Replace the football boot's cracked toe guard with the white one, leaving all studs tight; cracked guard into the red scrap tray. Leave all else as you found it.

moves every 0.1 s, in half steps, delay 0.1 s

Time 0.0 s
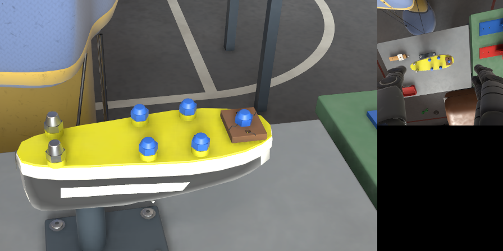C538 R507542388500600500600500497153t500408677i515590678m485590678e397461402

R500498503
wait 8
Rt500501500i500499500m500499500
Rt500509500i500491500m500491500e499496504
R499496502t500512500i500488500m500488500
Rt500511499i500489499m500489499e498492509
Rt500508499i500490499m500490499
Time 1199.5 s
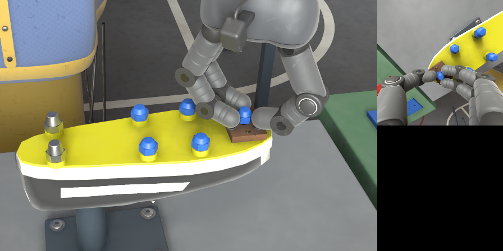C538 R520597381500600500411500545007t500481659i515510660m485510660e416464396

R502498501500498500500t500502499i500500499m500499499
R502498501500496500500t500504498i500499498m500499498
R502500501500496500500t500505498i500498498m500498498
Rt500502499i500500499m500501499
Rt500497500i500506500m500506500
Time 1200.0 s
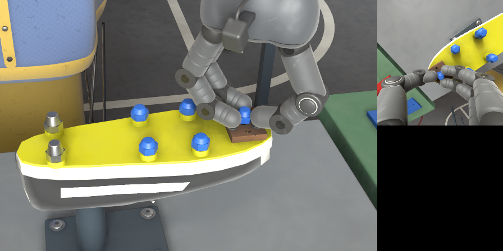C538 R520597381500600500410500543004t500484658i515511659m485511660e416464396

Rt500494501i500509501m500509500
Rt500494501i500509501m500509500
Rt500497501
Ri500502500
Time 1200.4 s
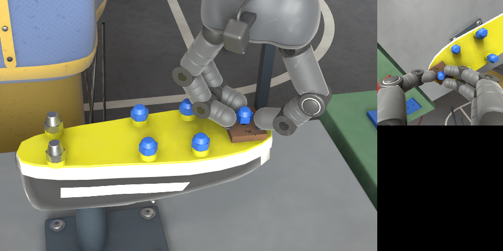C538 R521597381500600500410500543017t500479658i515518660m485518660e416464396

Rm500501500
hold
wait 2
R499496502497502500500
R499496502497504500500t500504500i500496500m500496500
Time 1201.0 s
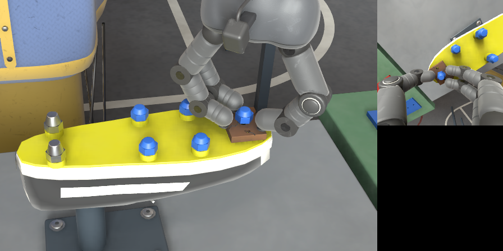C538 R520597381500600500410500544020t500478659i515521660m485521660e416464396

R500498503500504500500t500505500i500495500
Rt500505500i500495500m500495500
Rt500504500i500495500m500495500
Rt500503500i500495500m500495500
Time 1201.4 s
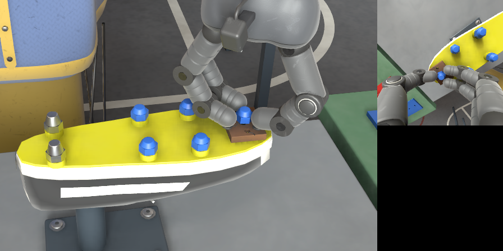C538 R521597381500600500411500545011t500483659i515516660m485517660e416464396

Rt500498500i500495500m500495500
Ri500495500m500495500
Ri500499500m500495500
Rm500495500
R502498501500498500500t500502499i500498499m500499499
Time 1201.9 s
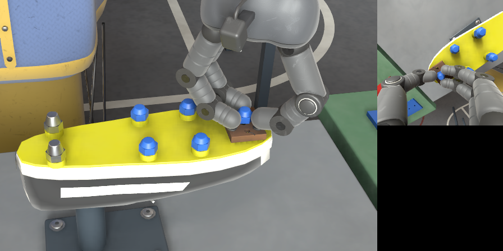C538 R520597381500600500411500545007t500482659i515511661m485511661e416464396

R502498501500496500500t500504498i500497498m500499498
R502498501500496500500t500505498i500496498m500498498
Rt500502499i500500499m500500499
R500496500500498500500t500497500i500506500m500506500
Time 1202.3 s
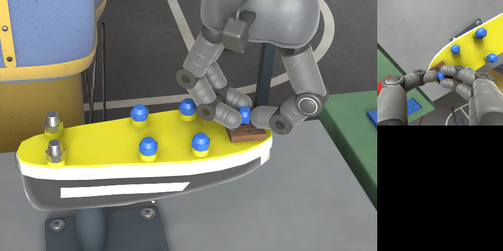C538 R520597381500600500410500543004t500484658i515510660m485511660e416464396

Rt500494501i500509500m500509500
Rt500494501i500509500m500509500
hold
Rm500502500
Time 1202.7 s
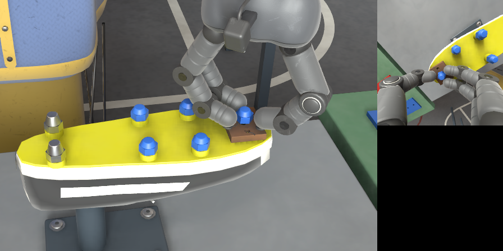C538 R521597380500600500410500543018t500479659i515519660m485520660e416464396

Ri500501500
hold
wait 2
R499498504500504500500
R499500504500506500500t500505500i500496500m500496500
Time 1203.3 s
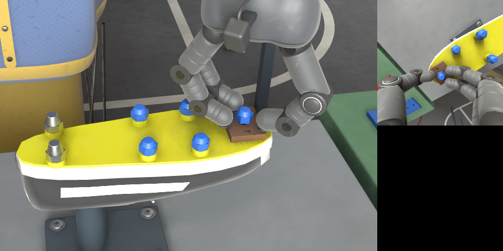C538 R521597380500600500410500543021t500477659i515521660m485521660e416464396

R500500503500506500500t500506500i500495500m500495500
R500498503i500495500m500495500
Rt500504500i500495500m500495500
Rt500503500i500495500m500495500
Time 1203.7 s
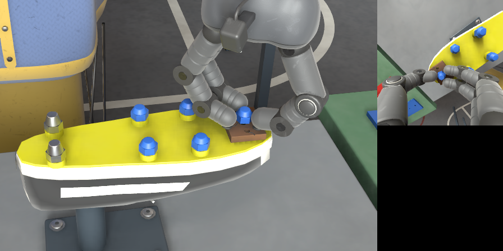C538 R521597381500600500411500546011t500483659i515516660m485516660e416464395

Rt500498500i500495500m500495500
Ri500495500m500495500
Ri500500499m500495500
R500498503500498500500t500501499i500499499m500500499
R502498501500496500500t500504498i500498498m500499498
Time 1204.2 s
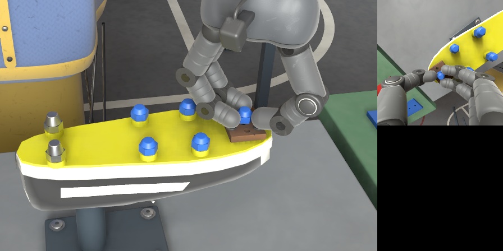C538 R520597381500600500411500546007t500482659i515511660m485510661e416464396

R502498501500496500500t500506498i500496499m500498498
R500498503498496499500t500504499i500497499m500498499e504496508
Rt500500499i500500499m500501499e504496508
Rt500496500i500506500m500506500
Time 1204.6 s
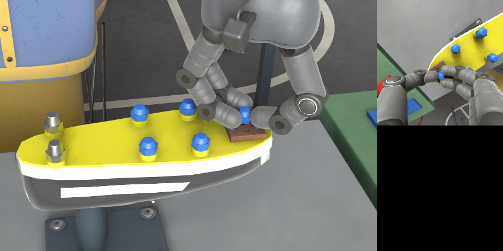C538 R521597381500600500410500543004t500485658i515511660m485511660e416463396

Rt500494500i500509500m500509500
Ri500509501m500509501
Ri500505500
Ri500502500m500502500
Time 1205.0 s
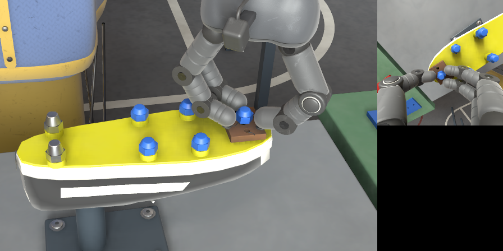C538 R521597381500600500410501543017t500479658i515519660m485518660e417463397

hold
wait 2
R500496500500502500500
R498496499500506500500t500505500i500496500m500496500
Rt500506500i500495500m500495500
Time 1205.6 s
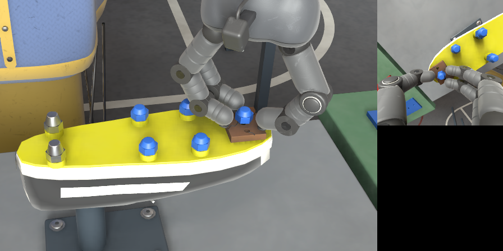C538 R521597381500600500411501545019t500479658i515520660m485520660e416463397

Ri500495500
Rt500503500i500495500m500495500
R500498503t500503500i500495500m500495500
Rt500498500i500495500m500495500
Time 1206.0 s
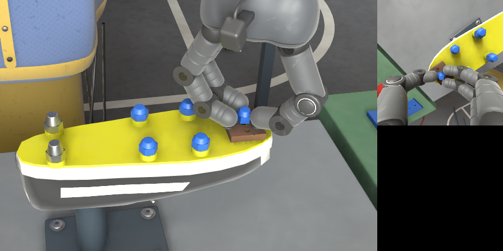C538 R520597380500600500411501545008t500484659i515514660m485515660e416463397

Ri500495500m500495500
Ri500495500m500495500
Rt500501500i500499500m500498500
R502498501500498500500t500503499i500499499m500499499
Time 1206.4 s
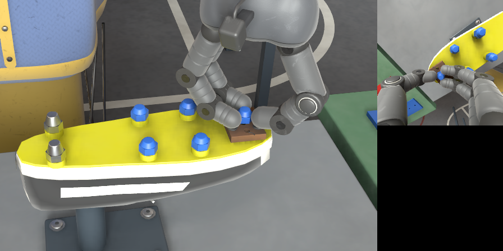C538 R520597381500600500411501545006t500482659i515510661m485511661e416463397

R503498500500496500500t500504498i500498498m500498498
R502498501500496500500
Rt500500499i500499500m500499500
R500498500500498500500t500497501i500501501m500500501
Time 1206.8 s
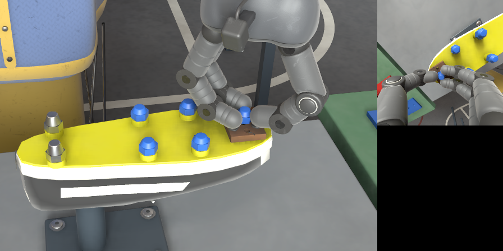C538 R520597381500600500410501543004t500484658i515510660m485511660e416463397

Rt500496501i500502501m500502501
Rt500495501i500504500m500503500
Rt500495500i500505500m500505500
Rt500496500i500511499m500510499
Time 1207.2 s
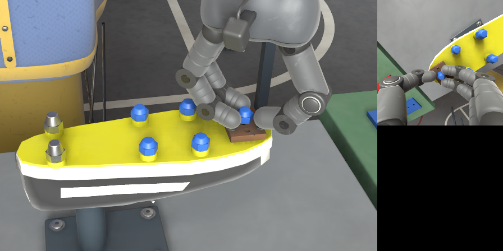C538 R521597380500600500410500543011t500480659i515513661m485513661e416463397

Rt500499500i500508499m500510499
Ri500505500m500507499
Ri500501500m500501500
Rm500498500
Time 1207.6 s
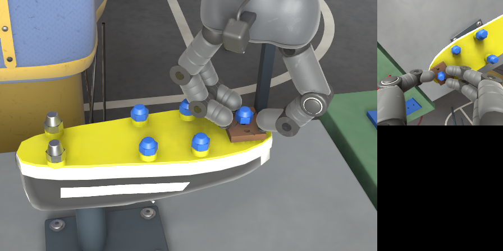C538 R521597380500600500410500543022t500478658i515521660m485522660e416463397

hold
R499498504500504500500
R499498504500506500500t500504500i500496500m500496500
Rt500505500i500495500m500495500
R500498503499502502500i500495500m500495500
Rt500503500i500495500m500495500
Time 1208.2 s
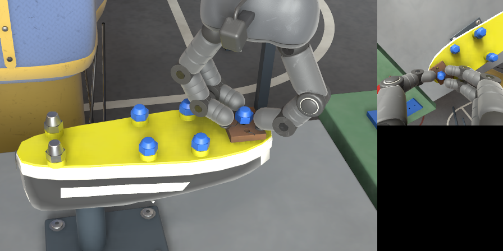C538 R520597381500600500411500545015t500481658i515518660m485518660e416463396

Rt500503500i500495500m500495500
Rt500503500i500495500m500495500
Rt500504500i500495500m500495500
Rt500498500i500499500m500495500
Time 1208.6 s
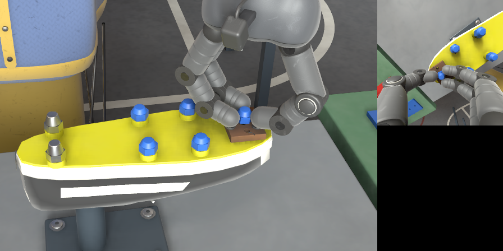C538 R521597381500600500411500546005t500484659i515512660m485512660e417463397

R499498502500498500500i500501500m500495500
Rt500502499i500498499m500499499
R500498503500496500500t500505498i500497498m500499498
R500498503500496500500t500506497i500496498m500498497
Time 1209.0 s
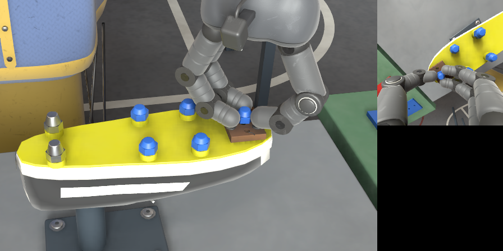C538 R520597381500600500410500545005t500483659i515512660m485510661e417463397

Rt500502498i500499498m500500498
R499498502500498500500t500497500i500505500m500506500
Rt500494500i500509500m500509500
Rt500494501i500509501m500509501
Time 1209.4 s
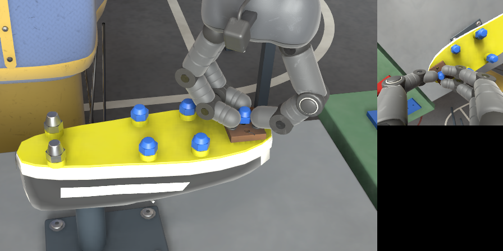C538 R521597381500600500410500543008t500483658i515513660m485513659e417463397

hold
Rt500498500i500502500
hold
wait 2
R500498503500504500500
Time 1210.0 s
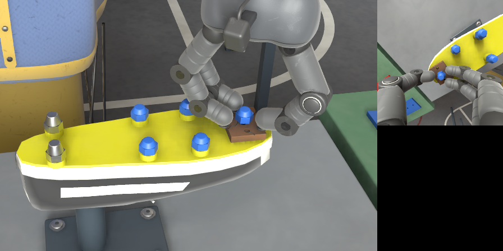C538 R520597381500600500410500543020t500478658i515520660m485521660e417463397

R502498501500506500500t500505500i500496500m500496500
R502498501500506500500t500506500i500495500m500495500
Ri500495500m500495500
Rt500504500i500495500m500495500
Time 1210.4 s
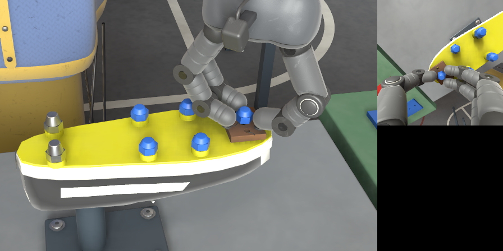C538 R521597381500600500411500546012t500483658i515517660m485517660e417464397

Ri500495500m500495500
Rt500503500i500495500m500495500
R499498502t500498500i500499500m500495500
Ri500501500m500494500
Rt500501499i500499499m500499499
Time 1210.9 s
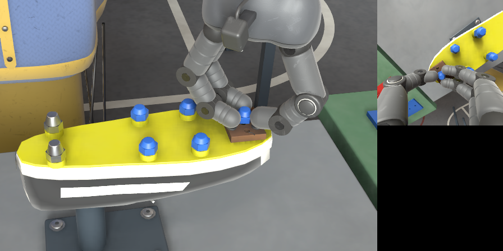C538 R521597381500600500411500546006t500483659i515513660m485511661e417464397

Rt500504499i500497499m500498498
R502498501498498499500t500506498i500496498m500497497
R500498503500496500500t500504499m500497498
R499498502500494500500
Rt500501499i500498499m500498499
